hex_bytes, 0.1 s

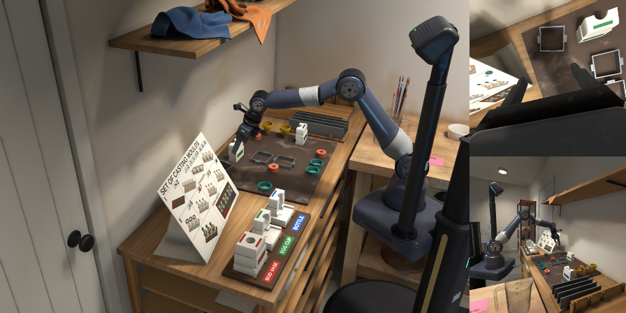R 13 880 1616, -34 93 16, 43 0 90, 92. Base. Camera 1050, 0 50 87, 100 1 0

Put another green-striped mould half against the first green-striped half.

8919328728007EC80D2A3800800800
